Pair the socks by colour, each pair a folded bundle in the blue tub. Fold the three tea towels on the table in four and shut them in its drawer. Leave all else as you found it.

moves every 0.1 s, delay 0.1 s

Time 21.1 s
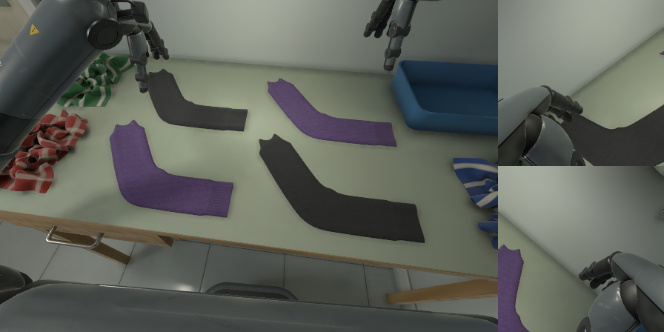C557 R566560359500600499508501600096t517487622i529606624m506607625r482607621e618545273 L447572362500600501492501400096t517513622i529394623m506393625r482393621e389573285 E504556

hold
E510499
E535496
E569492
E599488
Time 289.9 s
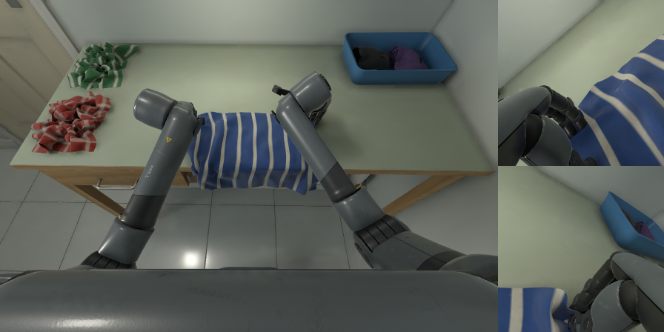C560 R548639372500600500558500581000t516534623i523546624m506548624r487548621e565613271 L454638361500600499500499400039t517477623i526423625m506421625r485427621e432618256 E500560

L501502497r500502500
L501502497
L500502497r500501500
L500502497t500501500
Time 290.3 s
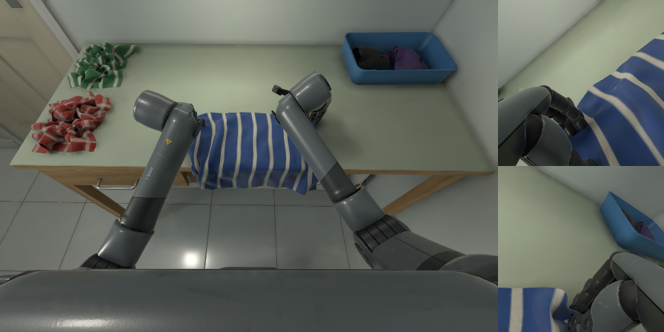C560 R548639372500600500558500581000t516534623i523546624m506548624r487548621e565613271 L454638360500600499500499400039t517478624i526424625m506421625r485429621e432618255 E500560

L500502497
L500502497
L500502497
L500502497
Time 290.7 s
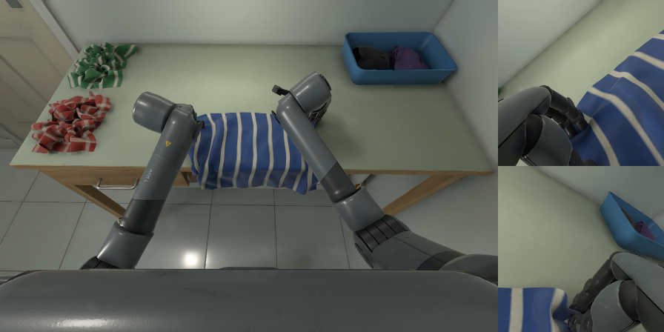C560 R548639372500600500558500581000t516534623i523546624m506548624r487548621e565613271 L454638359500600499500499400040t517479624i526424625m506421625r485429621e431619254 E500560

L500502497
L500502497
hold
hold
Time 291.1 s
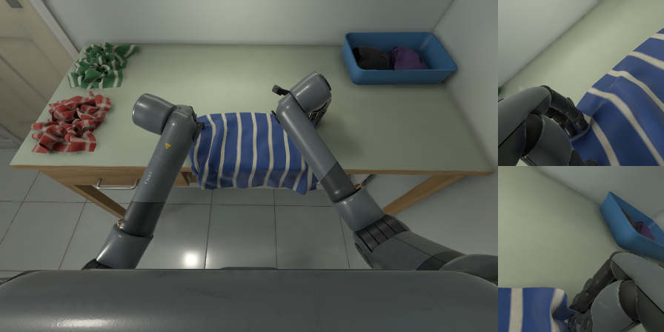C560 R548639372500600500558500581000t516534623i523546624m506548624r487548621e565613271 L454638358500600499500499400040t517479624i526424625m506421625r485429621e431619253 E500560

hold
L500502501t500494499i500503500m500505500
Lt501484497i499508499m500508499
L500502502500500500500t502475493i499514497m500510498
Lt503476492i499515497m500512498r500502500
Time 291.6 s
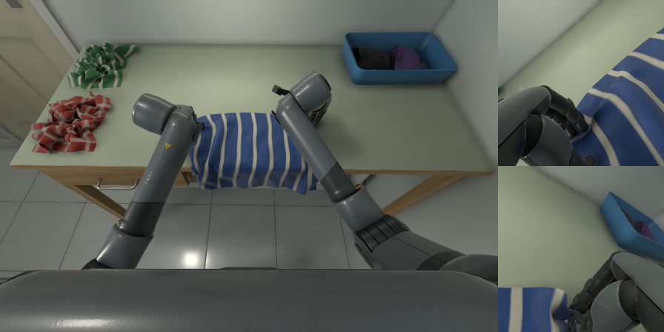C560 R548639372500600500558500581000t516534623i523546624m506548624r487548621e565613271 L454638358500600499500499400019t518465621i525432623m506427624r485429621e431619253 E500560

L500501502t499508502i500498501m500500501r500503500
L500500502t498512505i500498502m500502501r500505500
L500500502i500499502m500502501r500505500
L500501502501500500500t500502502r500505500
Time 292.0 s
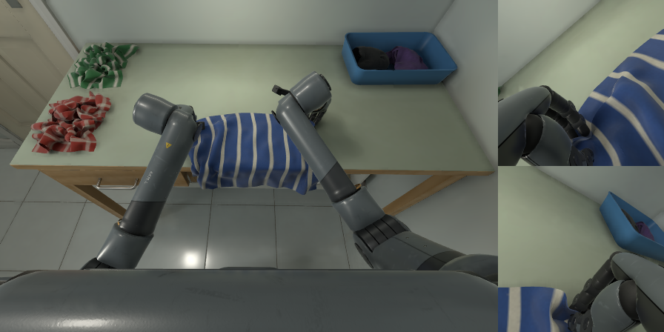C560 R548639372500600500558500581000t516534623i523546624m506548624r487548621e565613271 L454638359500600499500499400018t517468623i525435624m506433624r486435621e431619254 E500560

L500501503t500498501i500503500m500504500r500505500
Li500504500m500504500r500505500
L499501502t500495500i500504500m500504500r500505500
L500501502t500495500i500504500m500504500r500506500
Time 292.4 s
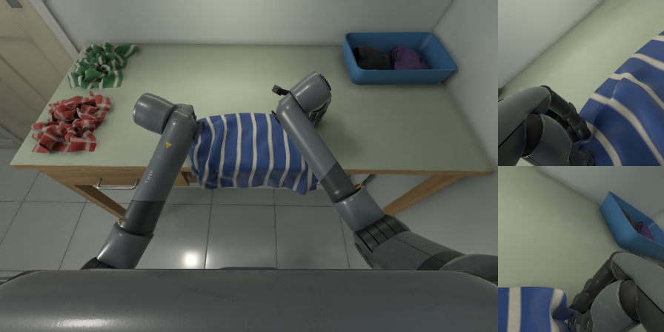C560 R548639372500600500558500581000t516534623i523546624m506548624r487548621e565613271 L454638359500600500500500400013t516467624i525439625m506437624r486440621e431619254 E500560

L500501503501500500500t500494499i500505500m500504500r500506500
Lt500494499m500504500r501506500
Lt501494499i500505500m500504500r501506500
Li500505500m500505500r501506500
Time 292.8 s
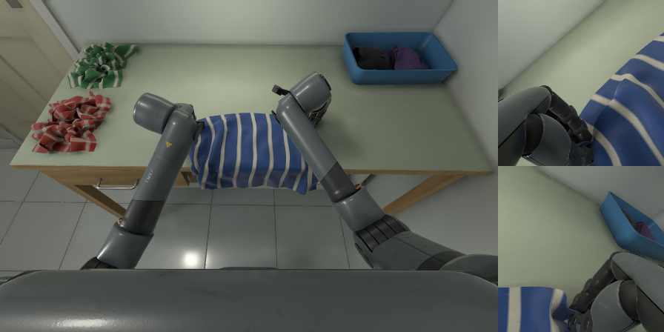C560 R548639372500600500558500581000t516534623i523546624m506548624r487548621e565613271 L454638360500600501500501400003t516462623i524444625m506442624r487447621e431619254 E500560

L500501501t500496500i499505500m500505500r500505500
Lt500495500i499507499m500505500
Lt500494500i499507499m500505500
Lt501498499i500503499m500506499
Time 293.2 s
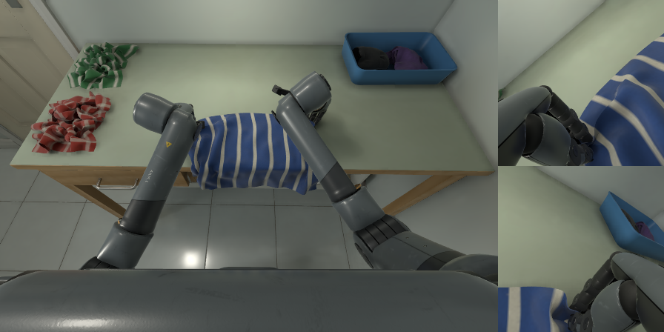C560 R548639372500600500558500581000t516534623i523546624m506548624r487548621e565613271 L454637360500600501500501400000t516462625i524446626m506445626r487452621e431619254 E500560

Lm500507499
Lt501486496i499508497m500505497
Lt503474491i499513495m500506496
Lt505464485i499518492m500508494
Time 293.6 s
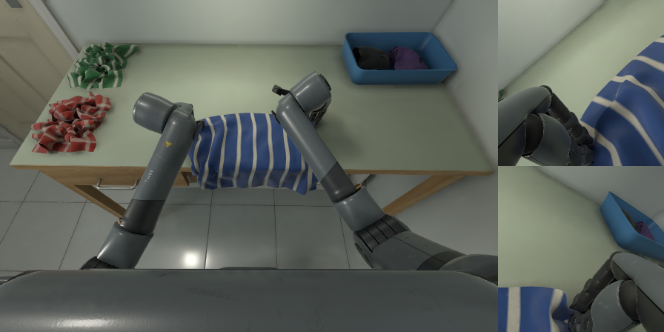C560 R548639372500600500558500581000t516534623i523546624m506548624r487548621e565613271 L454637360500600501500501400000t516463625i524449625m506447625r487452621e431619254 E500560

Lt505465485m500509495
hold
Lt505467485i498520491
hold
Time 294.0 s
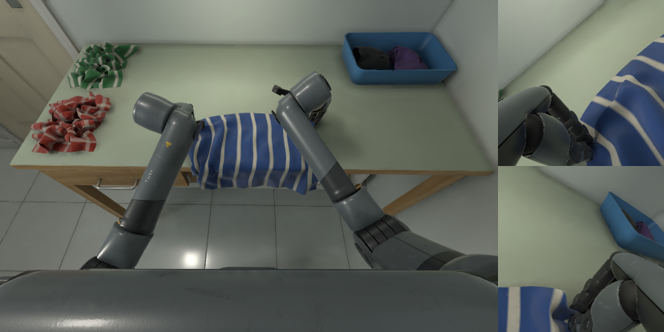C560 R548639372500600500558500581000t516534623i523546624m506548624r487548621e565613271 L454637360500600501500501400000t516461625i524447626m506446625r487452621e431619254 E500560

R500501501
R500499501501498500500 L499499501500500500500
R501495502501495499500 L499495502
R501489502502491499500 L498490503501500500500
R502485502502488499500 L498487504502500500500
R503487502502487499500 L498487506502500500500
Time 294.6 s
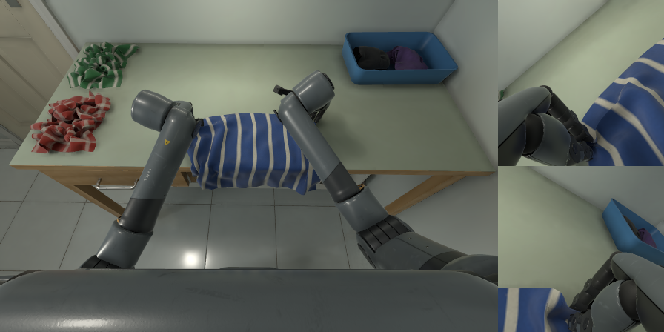C561 R549635372501600502548498588000t516535623i523546624m506547624r487548621e568613270 L453634361500600503500503400000t516460624i524447626m506446625r487452621e431618255 E500560

R504490503502486499500 L498489508502500500500
R504492504502486499500 L498492511502500500500
R505492506502486500500 L498493513502500500500
R506493507502486500500e517495500 L497494514502500500500
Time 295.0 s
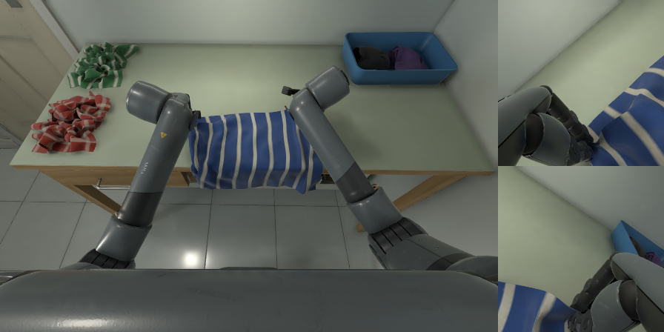C561 R550631374502600505531495595000t516535623i523546623m506547624r487548621e574612269 L453630365500600505500505400000t516460624i524447626m506446625r487452621e431617259 E500560

R505496506501487500500 L497496514
R504498504501491500500 L498497511501500500500
R502499503501495500500 L499499506
hold
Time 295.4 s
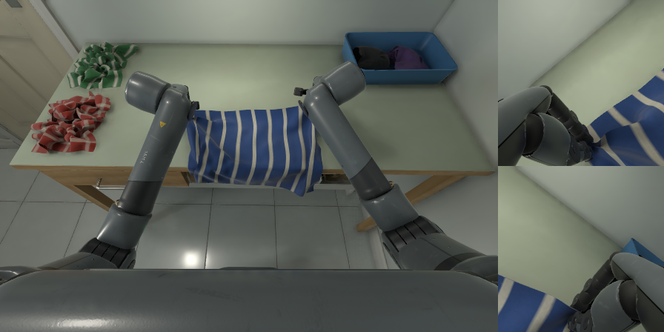C561 R552630376501600507514493599000t516535623i523546623m506547624r487548621e578610269 L452628370500600507500507400000t516460624i524447626m506446625r487452621e431616263 E500560

hold
L500500500
hold
hold
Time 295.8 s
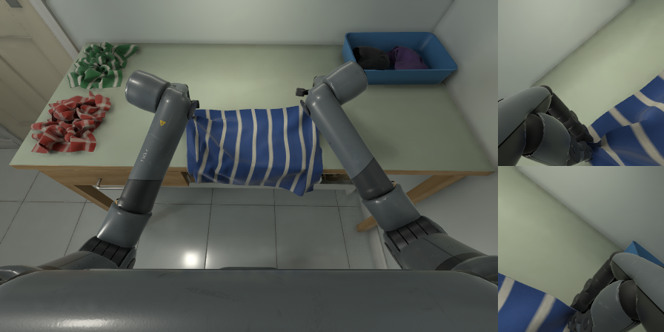C561 R552630377501600507514493599000t516535623i523546623m506547624r487548621e578610269 L452628370500600507500507400000t516460624i524447626m506446625r487452621e431616263 E500560

hold
hold
hold
hold
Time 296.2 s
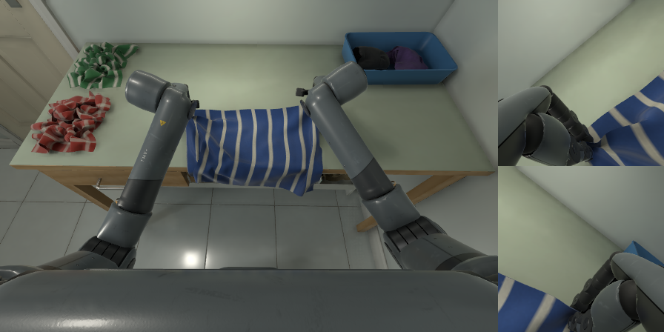C561 R552630377501600507514493599000t516535623i523546623m506547624r487548621e578610269 L452628370500600507500507400000t516460624i524447626m506446625r487452621e431616263 E500560

hold
hold
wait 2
R501499502500498500500 L499499502501500500500
R502498505501497500500 L499498505501501500500
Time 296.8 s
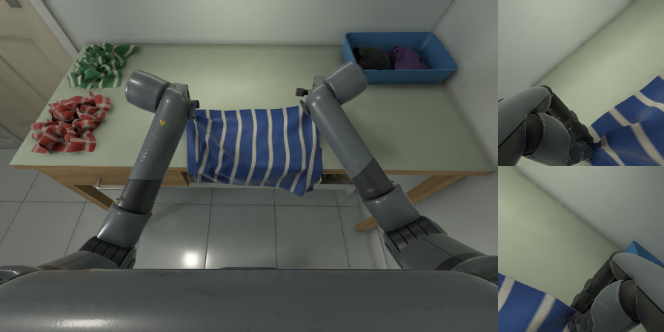C561 R552630377501600507513493599000t516535623i523546623m506547624r487548621e579610269 L452628371500600507500507400000t516460624i524447626m506446625r487452621e431616263 E500560

R502497511502495500500 L498497509502502500500
R502496515502493500500 L497496513502503500500
R503495518503493500500 L496496515502504500500
R503496518503493500500 L497497516503504500500
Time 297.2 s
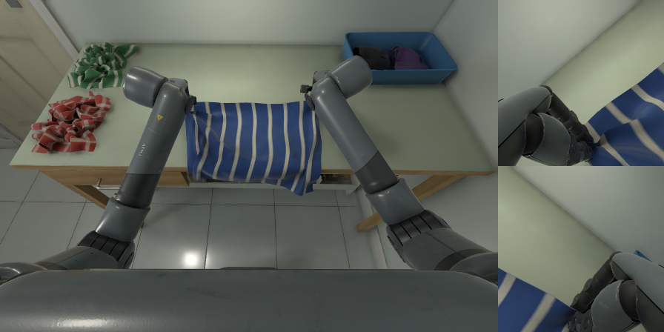C561 R553628383500599510504490599000t516535623i523546623m506547624r487548621e580608273 L450627376500600510495510401000t516460624i524447626m506446625r487452621e430614266 E500560

R503498517503492500500 L497497516503504500500
R503497517503492500500 L498498516503504500500
R502498517503494500500 L499499516503503499500
R501499517503496500500 L499500516503502499500
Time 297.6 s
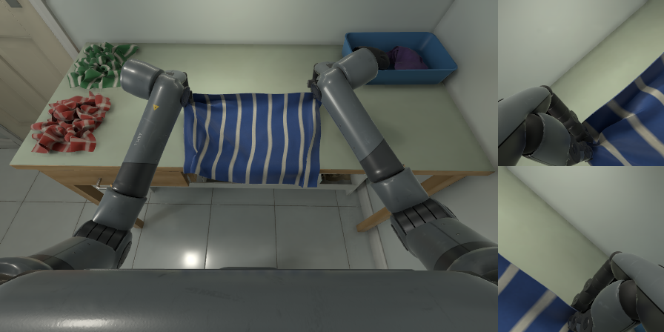C561 R554627391499599514493486599000t516535623i523546623m506547624r487548621e581604277 L450626383501599514490514401000t516460624i524447626m506446625r487452621e429612271 E500560

R502501517503498500500 L499500516504502500500
R502500517503498501500 L499500517504502500500
R502500516504498501500 L500500517503502500500
R502500517504498501500 L500500517503502499500
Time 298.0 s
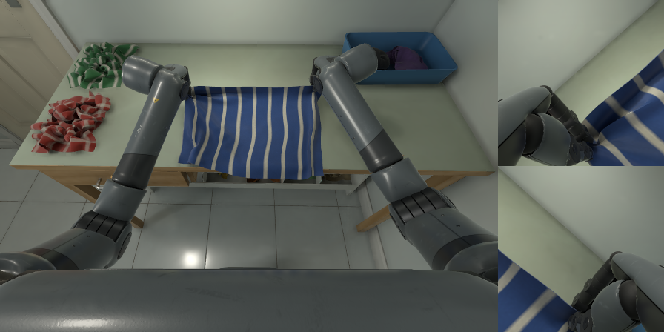C561 R555627398498598519490481598000t517535623i523546623m506547624r487548621e580602281 L450626391502598518487519403000t516460624i524447626m506446625r487452621e429610275 E500560

R501501517503498500500 L500501517504502499500
R501501517503499500500 L500501518504501500500
R501502516504499500500 L501502518503501500500
R501502516504498501500 L502502517503502499500
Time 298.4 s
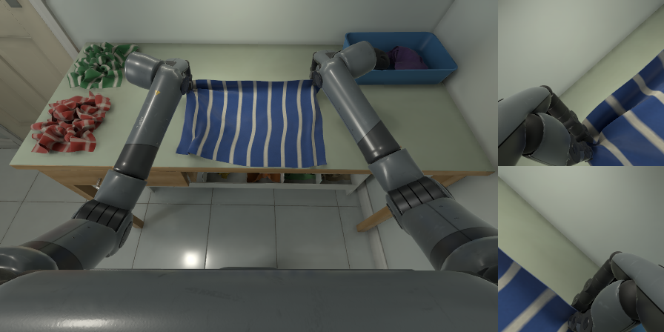C561 R556628406497597523488477596000t517535623i523546623m506547624r487548621e579599285 L450627399503597523485523404000t516460624i524447626m506446625r487452621e429608280 E500560

R501501512 L501502512
R501500507502499500500 L500501508502501500500
R500500503
hold
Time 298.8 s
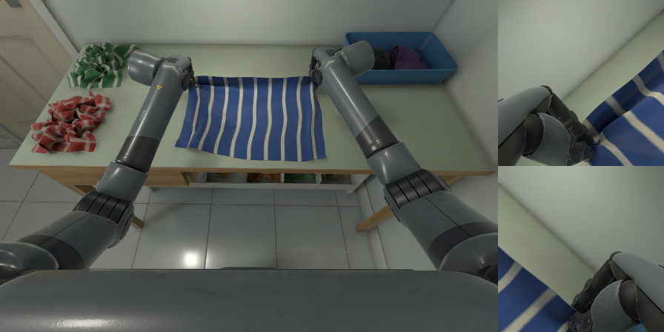C561 R556629410496597526486474596000t517535623i523546623m506547624r487548621e578598287 L450627403504597525483526405000t516460624i524447626m506447625r487452621e430606282 E500560

hold
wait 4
R500500501 L500500500
R499501504501501500500 L499501500
R498501507502502500500 L498502501
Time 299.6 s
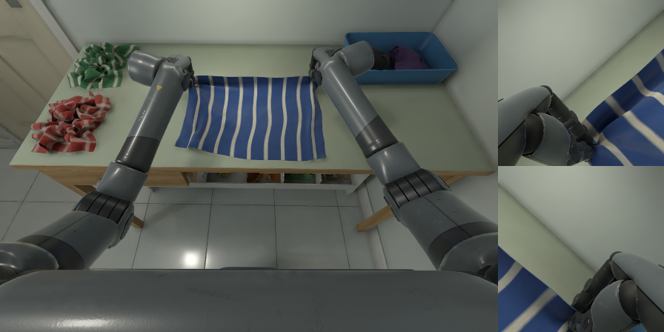C561 R556629411497596526487473595000t517535623i523546623m506547624r487548621e577598288 L450627403504597526483526405000t516460624i524447626m506447625r487452621e430606282 E500560

R498502510502503500500 L497503501500501500500
R498502511502503500500 L497502502
R497502511503503501500 L496503502500501500500
R497502511503503500500 L496503501
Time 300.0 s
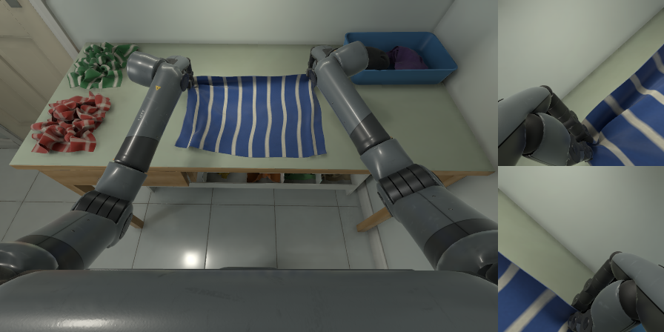C561 R555630415497595530491470595000t517535623i523546623m506547624r487548621e573597290 L449629403505597525482526405000t516460624i524447626m506446625r487452621e429606282 E500560

R497503511503503500500 L497503501500501500500
R498502511503503500500 L497503501
R498502510502503501500 L497503501500501500500
R498501507502502500500 L497502501
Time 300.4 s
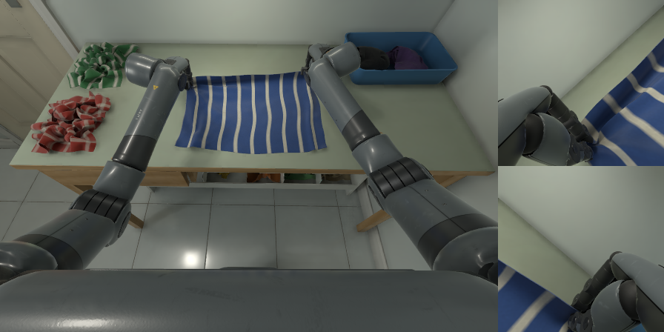C561 R554631420498594533495467594000t517535623i523546623m506547624r487548621e569595293 L448630404505597525481526405000t516460624i524447626m506446625r487452621e428605282 E500560

R499501504 L498501500
R500500502501501500500
hold
hold
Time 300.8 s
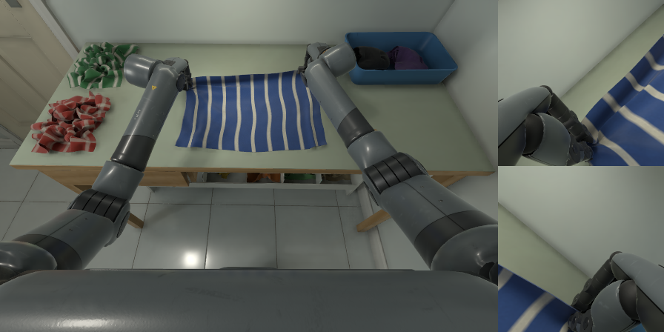C561 R553631421499594534497466594000t517535623i523546623m506547624r487548621e567595294 L447631404505597525480526405000t516460624i524447626m506446625r487452621e428605282 E500560

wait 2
R500497498 L500497499501500500500
R500492495501500500500 L500494498502499500500
R500486490503500500500 L499488495504498499500
R499481486504500500500 L500484492505497499500
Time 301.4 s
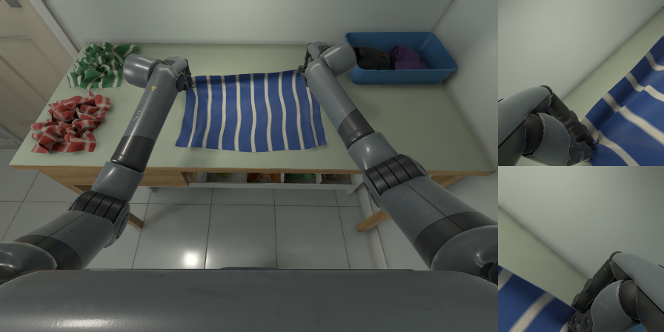C561 R553628419499593536497464593000t517535623i523546623m506547624r487548621e569597292 L447628403505596528482529406000t516460624i524447626m506446625r487452621e428607280 E500560

R499479483504500500500 L500484491505497499500
R499480482504500500500 L501486490505497499500
R500484482504500500500 L501489490505497499500
R499487481504499501500 L501491489506497499500
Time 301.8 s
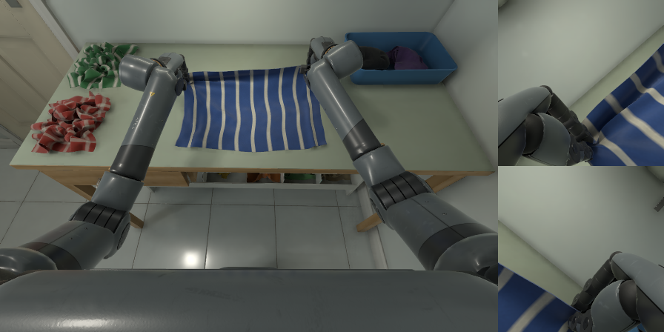C561 R553619412499591542497458591000t517535623i523546623m506547624r487548621e573602284 L447622399505593536487536408000t516460624i524447626m506446625r487452621e428610275 E500560

R499489479504499501500 L500492488506498500500
R499489477504500500500 L500492486505498500500
R499490476504500500500e509510479 L501493485505498499500
R500491475504500500500 L500494484505498499500
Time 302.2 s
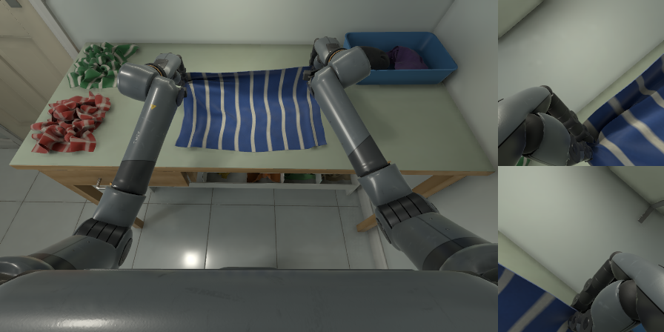C561 R552615404499588547497453588000t517535623i523546624m506547624r487548621e576607275 L447618394505590543490543410000t516460624i524447626m506447625r487452621e430614268 E500560

R500493474504500500500 L500495484505498500500
R500495474504500501500 L500496484506497500500
R500496475504500501500 L500498483506497499500e497506479
R500498475504500500500 L500499483505498499500e490504479
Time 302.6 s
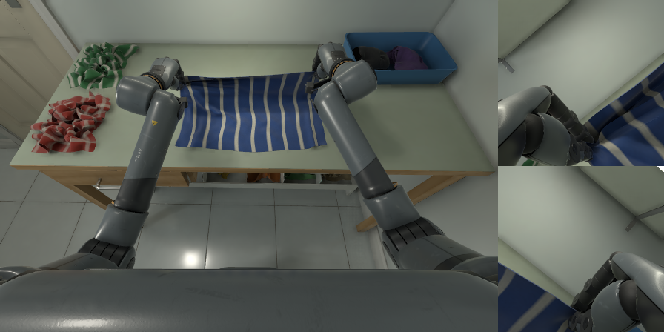C561 R552612393498585553497447585000t517535623i523546624m506547624r487548621e578612265 L447616388504586551493551414000t516460624i524447626m506447625r487452621e430617258 E500560

R500502475504500500500 L500501483505499500500e495504478
R500505475504500500500 L500503483505499500500e502505477
R501507475504500500500 L501505483505499499500e501504476
R501509475504500500500 L501506483506499499500e498503475
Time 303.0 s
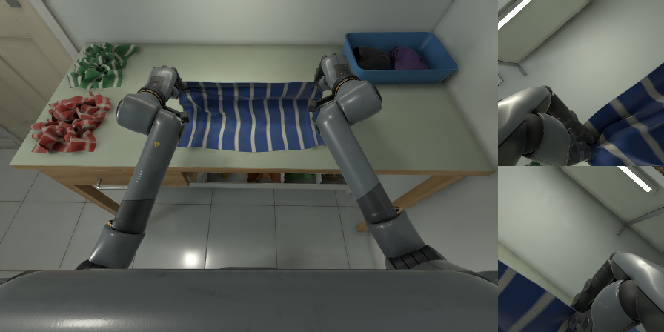C561 R552613380498581559497441581000t517535623i523546624m506547624r487548621e577616252 L447617379503581558496558419000t516460624i524447626m506446625r487452621e429619249 E500560

R500511475504500500500 L500507482506499500500e501502475
R500513476504500501500 L500508483505499500500e504502476
R501513478504499501500 L500509484505498500500e503501478
R501514480504500500500 L500510486505498500500e503500479
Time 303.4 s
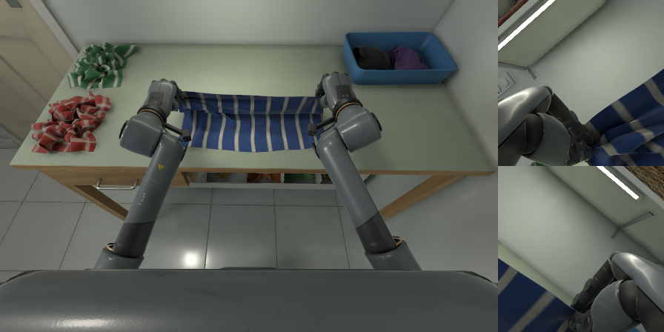C561 R552617371498578563498437578000t517535623i523546624m506547624r487548621e575619238 L448620373502577564497564423000t516460624i524447626m506446625r487452621e430620238 E500560

R500516481503500500500 L500511487504499499500e504500481
R500518482502500500500 L500513488503499499500e506500482
R501520484503500500500e489500477 L500514488503499500500e510500483
R501521486e490499479 L500513489504500500500
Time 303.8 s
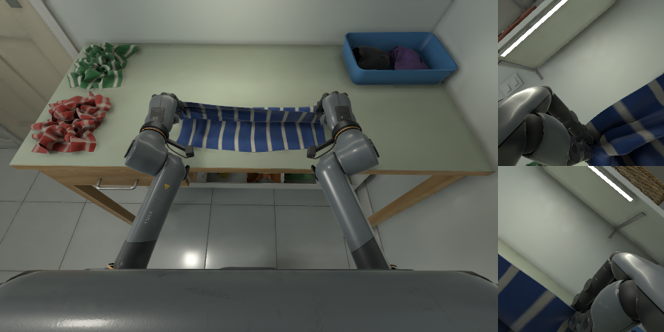C561 R553624363498575566497434575000t517535623i523546624m506547624r487548621e569619227 L448625367501573568499568427000t516460624i524447626m506446625r487452621e433620230 E500560

R500517489502500501500e490499485 L500511493503500500500
R500510493e492500491 L500507496
R500505498e495500496
R500502500e499500499 L499501500
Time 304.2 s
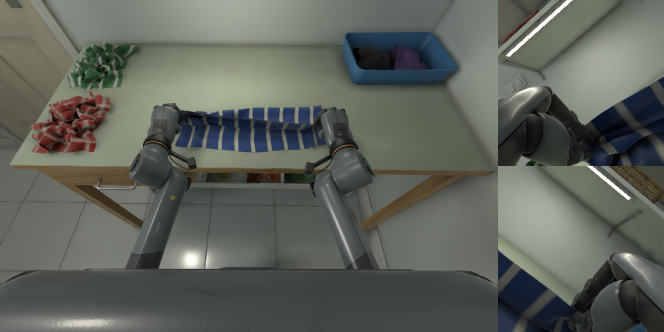C561 R552630359498573568498432573000t517535623i523546624m506547624r487548621e565619222 L448629364501571570498570429000t516460624i524447626m506446625r487452621e438620226 E500560

Re501500500
L500500500
hold
L500500499501500500500
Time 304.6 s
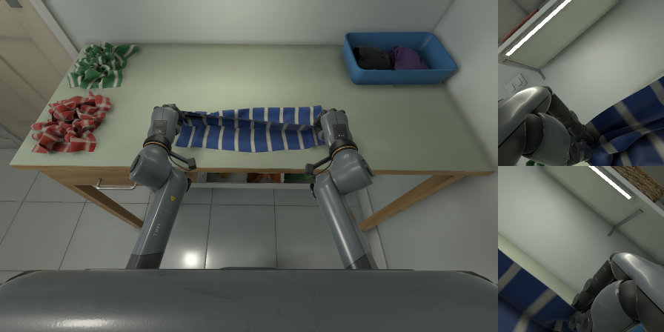C561 R553630359498573568498432573000t517535623i523546624m506547624r487548621e565619222 L448629364501571570498570429000t516460624i524447626m506446625r487452621e438620226 E500560

R500500498
R500500495501500500500 L500500497502500500500
R501501491502500500500 L500500494503499500500
R501502488502500500500 L500500492503499500500
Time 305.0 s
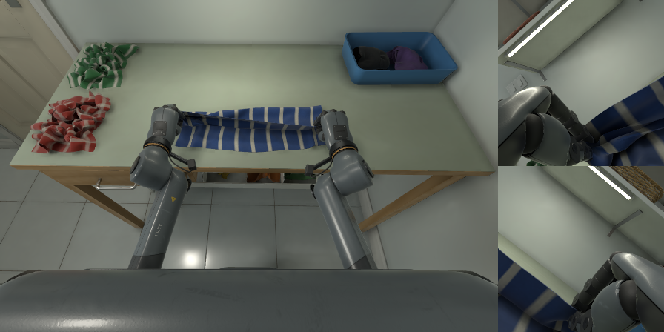C561 R552630358498572569498431572000t517535623i523546624m506547624r487548621e563619220 L448629363501569572498572431000t516460624i524447626m506446625r487452621e442620224 E500560

R501501490502500500500 L500500493503500500500
R500501494 L500500496
R500501498501500500500
hold
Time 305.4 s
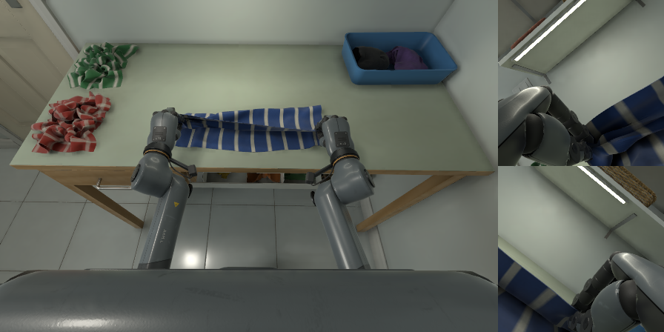C561 R553631354498571571498429571000t517535623i523546624m506547624r487548621e560618216 L448629361501567574499574433000t516460624i524447626m506446625r487452621e446619222 E500560

hold
hold
Lt505469486i498520492
Lt503480491i499510496m500503497r500495500
Lt501500498i500496499m500493499r499488500
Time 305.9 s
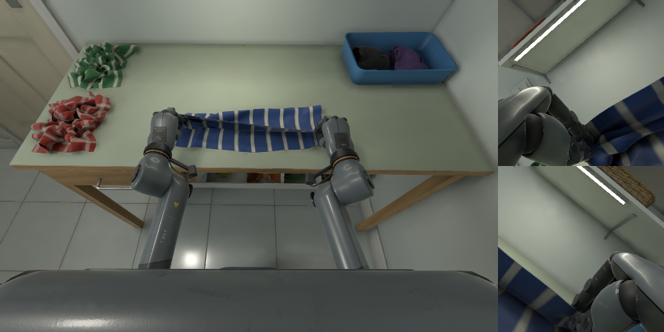C561 R553631354498571571498429571000t517535623i523546624m506547624r487548621e560618216 L448629361501567574499574433000t516461624i524447626m506446625r487451621e446619222 E500560

Lt501512499i501486499m500489499r499484501
Lt501515500i501485499m500487500r499489500
Lt501514500i501487499r499492499
Lt500506500i500495500m500496500r499495499
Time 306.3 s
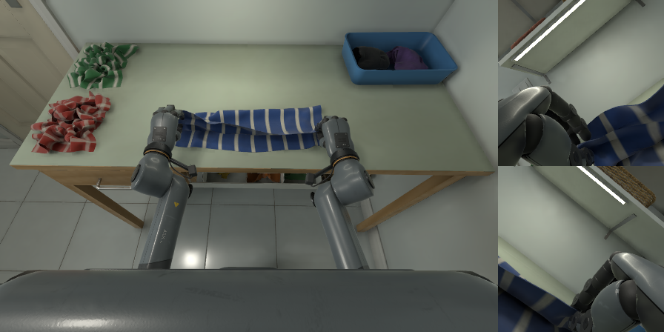C561 R553631354498571571498429571000t517535623i523546624m506547624r487548621e560618216 L448629361501567574499574433021t517472624i525434625m506435624r486437622e446619222 E500560

Lt500501500
Lt500499500i500501500
Li500501500
hold
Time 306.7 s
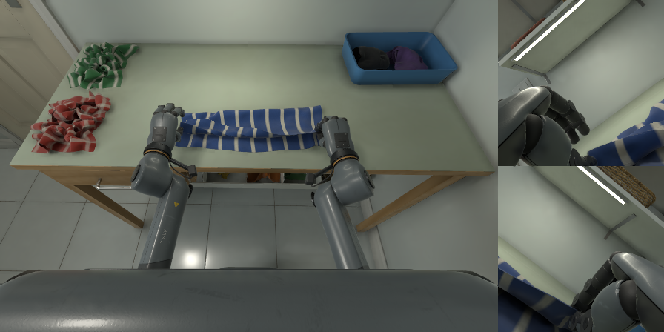C561 R553631354498571571498429571000t517535623i523546624m506547624r487548621e560618216 L448629361501567574499574433026t517475624i525432624m506432624r486433621e446619222 E500560

hold
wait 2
L499499496
L498499492
L497498485499500500500
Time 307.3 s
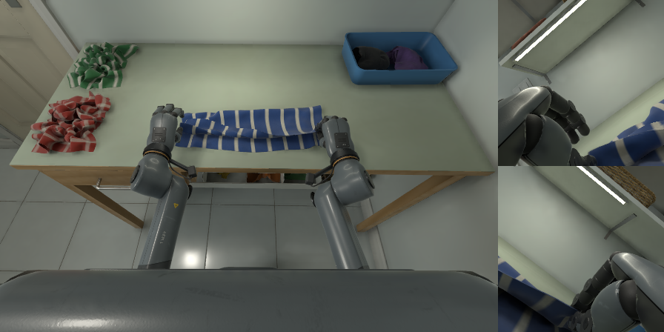C561 R553631354498571571498429571000t517535623i523546624m506547624r487548621e560618216 L447629359501567574499574433025t517474623i525432624m506432624r486433621e445619220 E500560

L496496479498500500500
L494495478498500500500
L492494480498500500500
L490493482497501500500
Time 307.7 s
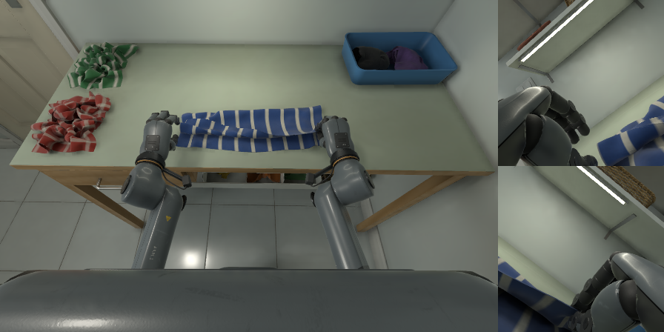C561 R553631354498571571498429570000t517535623i523546624m506547624r487548621e560618216 L444626350501570572499572430025t517474623i525432624m506432624r486433621e440616212 E500560

L488492483495503500500
L486492484494504500500
L485490485494504500500
L483489486494503500500
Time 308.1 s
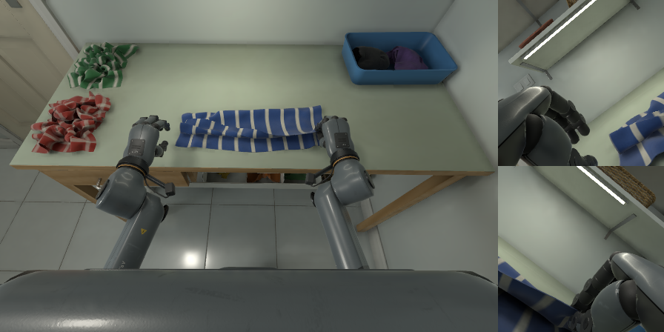C561 R553631354498570571498429570000t517535623i523546624m506547624r487548621e560618216 L438622343505575566494566425025t517474623i525432624m506432624r486433621e420610207 E500560

L483488488495503500500
L487491492496502500500
L492494495497501501500
L497497498499501501500
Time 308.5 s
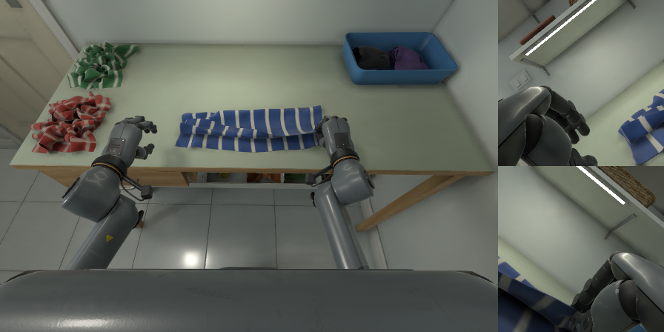C561 R553631354498571571498429570000t517535623i523546624m506547624r487548621e560618216 L434619339506579561492562422025t517474623i525432624m506432624r486433621e406602206 E500560

hold
hold
L503500505498500500500t500502500i500498500m500498500r500498500e490498510
L507500512495499500500
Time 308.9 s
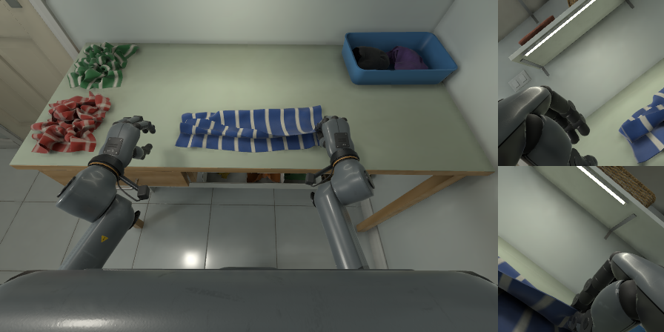C560 R553631354498570571498429570000t517535623i523546624m506547624r487548621e560618216 L434619340506579561492561421026t517474623i525432624m506432624r486432621e404601207 E500560

L512500522490498500500r500498500
L517500529486497501500
L519501531484497501500
R500500500 L518502530484498501500
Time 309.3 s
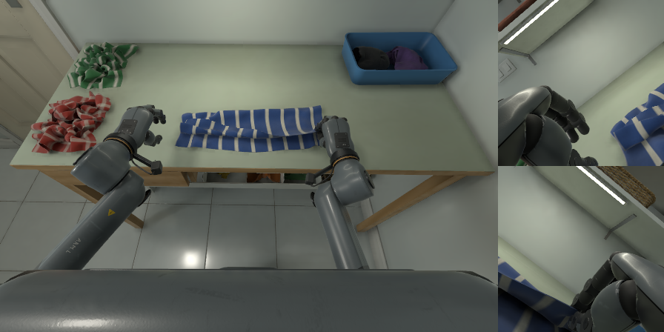C561 R553631354498571571498429571000t517535623i523546624m506547624r487548621e560618216 L440620351503589545495545411029t517476623i526430625m506431624r485430621e396602229 E500560

L517502528484498501500
L516502527484497502500
L514503525485498501500
L513504524487499501500
